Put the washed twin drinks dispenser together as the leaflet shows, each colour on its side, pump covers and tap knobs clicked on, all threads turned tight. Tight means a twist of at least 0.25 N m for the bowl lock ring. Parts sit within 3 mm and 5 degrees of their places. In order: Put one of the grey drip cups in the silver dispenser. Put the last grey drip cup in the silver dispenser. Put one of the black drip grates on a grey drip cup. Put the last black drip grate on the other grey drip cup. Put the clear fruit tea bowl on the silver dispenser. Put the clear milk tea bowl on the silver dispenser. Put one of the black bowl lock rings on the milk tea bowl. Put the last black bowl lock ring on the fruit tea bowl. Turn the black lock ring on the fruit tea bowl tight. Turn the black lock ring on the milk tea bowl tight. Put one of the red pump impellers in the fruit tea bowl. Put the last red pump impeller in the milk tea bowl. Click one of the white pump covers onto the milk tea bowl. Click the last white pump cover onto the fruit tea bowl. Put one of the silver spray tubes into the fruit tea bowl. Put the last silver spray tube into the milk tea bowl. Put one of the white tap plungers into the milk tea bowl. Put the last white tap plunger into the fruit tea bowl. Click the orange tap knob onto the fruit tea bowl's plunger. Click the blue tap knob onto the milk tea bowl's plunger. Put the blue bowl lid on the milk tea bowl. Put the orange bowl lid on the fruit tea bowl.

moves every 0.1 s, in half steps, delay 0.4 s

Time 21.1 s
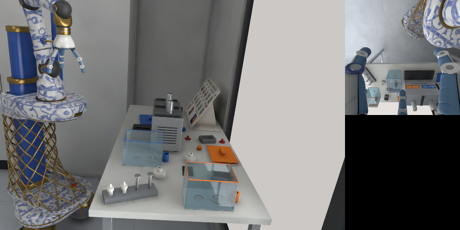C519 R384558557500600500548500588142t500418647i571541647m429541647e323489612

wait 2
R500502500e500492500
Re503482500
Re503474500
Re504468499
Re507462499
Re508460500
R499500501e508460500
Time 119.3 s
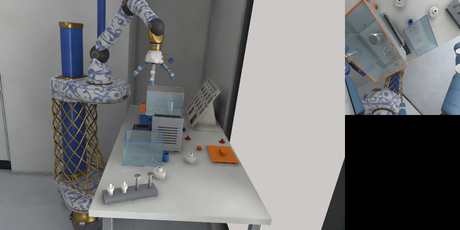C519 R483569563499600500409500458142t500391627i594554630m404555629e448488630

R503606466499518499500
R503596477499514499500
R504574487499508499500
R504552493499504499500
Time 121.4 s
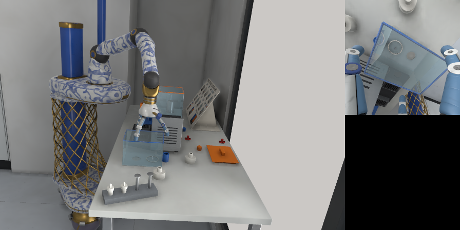C519 R483625540500600500400500496142t500412643i577544643m421545641e461522607

Rt500508502i480489506m520489506
Rt500519504i466481507m533482507
Rt500524505i463481506m536481506
Rm535483506
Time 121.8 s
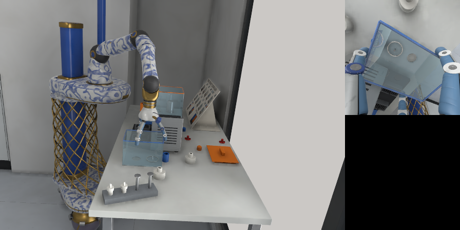C519 R483627540500600500400500496142t500417646i573542645m427542645e461523606

Rt500520505i466483506m533484506
Rt500518504i468485506m531485506
R500500500t500516504i471487506m528487506
R500498500t500515504i473488506m526488506
R500492500t500514504i474488506m525489506
R499480499t500513504i475489506m524490506
R499462499i476489506m523490506
R497436497500496500500m523491506
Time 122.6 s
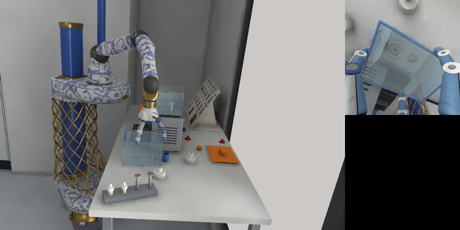C519 R483627540500600500400500496142t500419646i571539646m429539646e461523606

R496410496500494500500t500514504i474489506m525490506
R493390493500492500500t500515504i473488506m526489506
R492378489500490500500t500516504i472487506m527489506e481454515
R489372486501486501500e477458511
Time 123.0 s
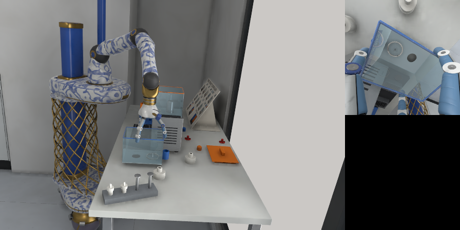C519 R483619540500600500400500495142t500419646i571539646m429539646e460518608

R489372488501482501500
R486368486501478501500i472488506m526489506
R486368486500474500500
R486370488500472500500
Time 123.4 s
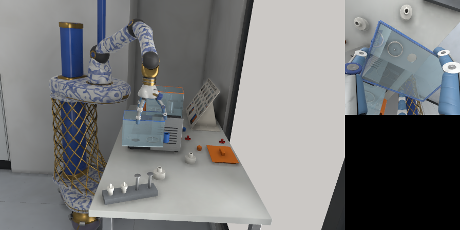C519 R481594538500600500401500487142t500419646i571539646m429540646e455508611

R489372494501468501500
R491378506501462501500
R497388520500454500500
R502408542500446500500t501514504i473489506m525490506
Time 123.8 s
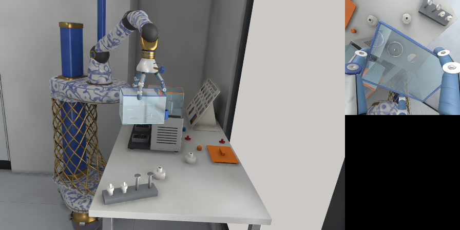C519 R478566535500600499405500468142t500419646i571539646m429540646e448500611

R506430558501440501500
R513454571503436500500
R516474577501434499500
R517488581500434500500
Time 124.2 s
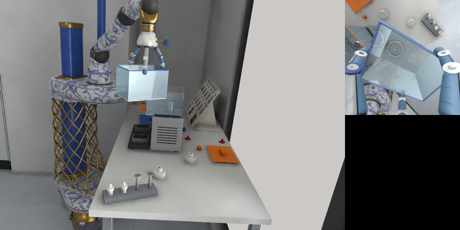C519 R477542539500600499421500439142t500419646i571540646m429540646e442494612

R517494584501434501500t501515504i472488506m526490506
R518498582501436501500
R518500582501436501500
R517500584501434501500
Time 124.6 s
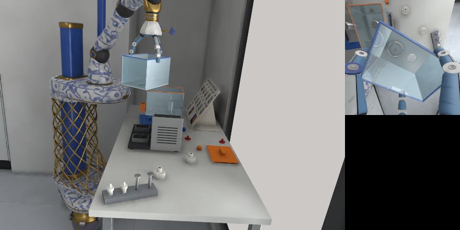C519 R480536555501600499460500408142t500419646i570540646m429540646e438484625

R517500584500434500500
R517498584501436499500
R517496587503436500500
R517498587501434501500
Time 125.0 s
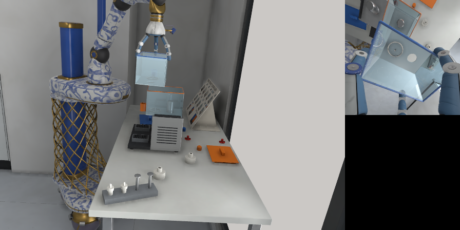C519 R484536573500600499509499400142t500419646i570540646m429540646e432477636

R517498587501434501500
R515498588503436500500
R515498588501436499500
R515500588501436499500
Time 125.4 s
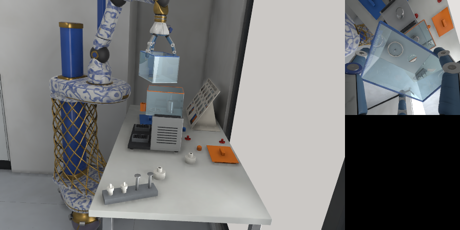C519 R487536592500600499556499417142t500419646i570540646m429540646e424472643

R514504587501434501500
R514520575501438501500
R513538565501444499500
R509560541501458499500t501515504i471489506m526491506
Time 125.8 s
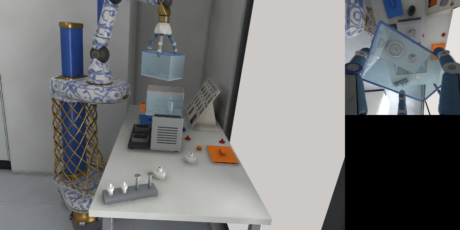C519 R491537611501600499589499454142t500419646i570540646m429540646e418470648

R505572517501470501500
R504568496501484501500
R502556484500494500500
R499534484
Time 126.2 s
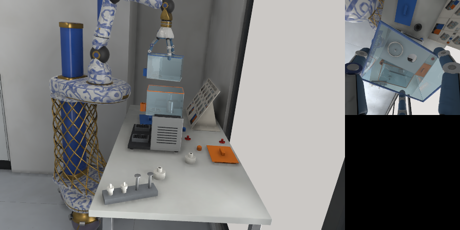C519 R493545625501600500600499494142t500420646i570540646m429540646e417470650

R500516489
R500506494
hold
hold
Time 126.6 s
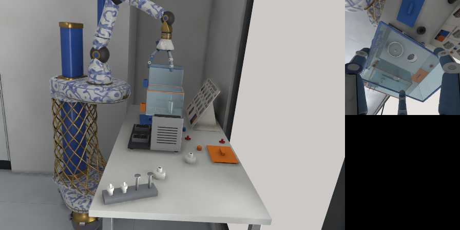C519 R494558623500600500600500502142t500420646i570540646m429540646e421471649

hold
hold
R501500499
R501506499501498499500
R501514499
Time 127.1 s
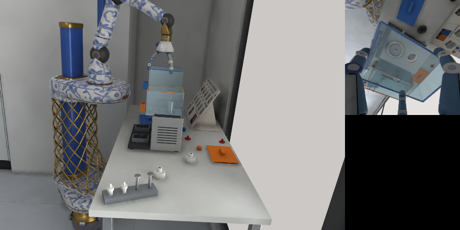C519 R494559622500600500600500502142t500420646i570540646m429540646e422471649

R501518499501500501500
R501520499
R501524499
R499532499t501514504
R497542500t501514504e518506505
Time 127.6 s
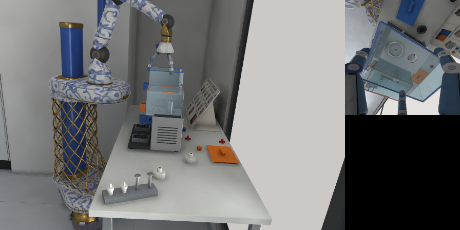C519 R495562622500600501600500503142t500420646i570540646m429540646e424472648

R499546501t501514503m527491506
R499544501t501515504i470488507
R499534499t501515504m528491507
R500524500t501514504
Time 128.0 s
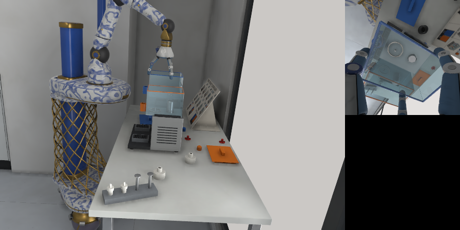C519 R495568622499600501600501502142t500420646i570540646m429540646e427473648

R500512500t501515503i467486506m529490506
R500504500t501517504i464485506m532488507
Rt501518504i462483506m534487506
Rt501518504i465485506
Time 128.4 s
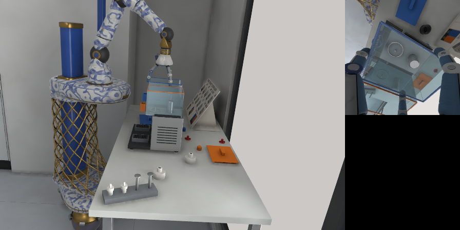C519 R495578622499600501600501503142t500421647i570541646m429541646e431474648

Rt501517504m532488506
R500500500t501517504i466486506
R500502500t501512503i475489506m523491506
Rt500504501i492497503m508497503
Rt500499500i501500500m500500501
Ri501501500m499501500
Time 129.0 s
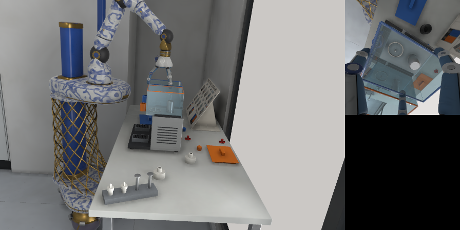C519 R495579622500600501600500503142t500421646i570541646m429541646e431474648

Rt500499500i501501500
Rt500499500i501501500m500501500
Rt500495498i503503498m497503498
Rt500494497i503503497m497503497
Rt500496498i502502498
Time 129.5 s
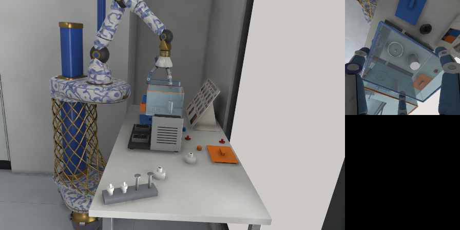C519 R495579622500600501600500503142t500417646i574542645m426542645e431474648

Ri500500499m499500500
R500498500i499499500m500499500
R500492500m501499501
R500482500
R500466500t500501500
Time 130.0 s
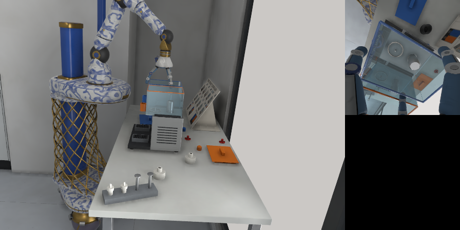C519 R495579622500600501600500503142t500412643i577544643m424545643e431474648

R500454500
R500460500
R500476500
R501488499
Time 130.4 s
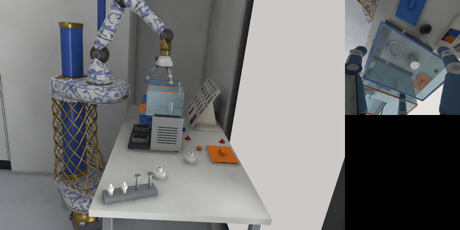C519 R495577622499600501600500502142t500412643i575543643m424544643e429474648

hold
R500500500
hold
hold
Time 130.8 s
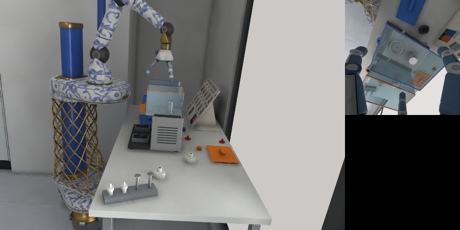C519 R495569622500600501600500503142t500413643i575543643m424544644e427473649

R501498507t500505503i498499502m505497503
R504494518t500510503i493496503m510494503
R512490541500498500500t500511502i492496503m510494502
R520486564500496500500t500508501i492496502m509495501
R527488588500496500500i491495501m510495500
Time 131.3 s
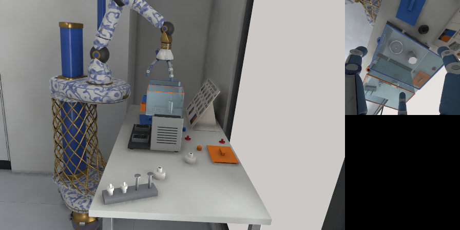C519 R495569622500600501600500503142t500414644i575543643m425543644e427473649

R531494604500496500500i489493500m511494500
R532506611500494500500t500506500i489494500
R535520611t500509500i496497500
R535538605t500509500i496498500
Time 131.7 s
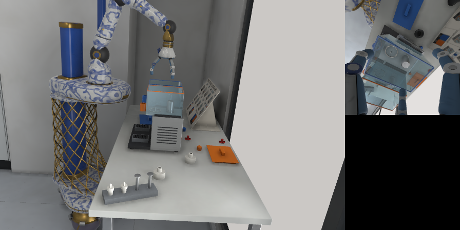C519 R499567636499600501600501505132t500425646i565538646m438536647e426472652

R534554601t500503500m502499500
R534564595t500502501i488493500m511494500
R531570590t500499500i499499500m500499500
R532576588500502497500t500502500i500500501m499500500
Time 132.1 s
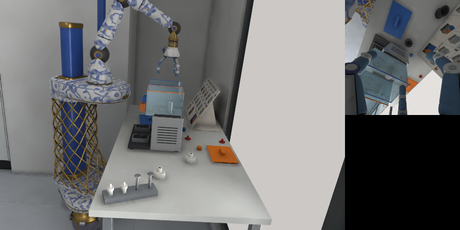C519 R506571660499600500600501507113t500434647i556532647m446531646e433475658

R532578588t500503499i504502500m495503500
R532578585
R532580585501502499500
R532580585
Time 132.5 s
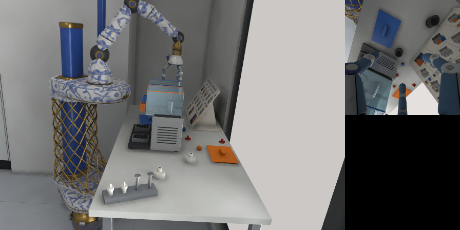C519 R513586680499600500600501506106t500435647i551530647m449529647e445482666

R532580585500502497500
R532578583500502497500
R531576581
R528568573
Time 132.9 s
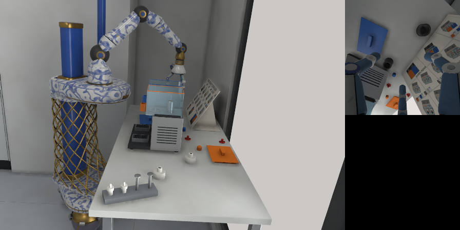C519 R520603699499600500600501505107t500438646i553530647m447531647e457495676

R524558560
R519544546501502499500
R514530531
R507516516
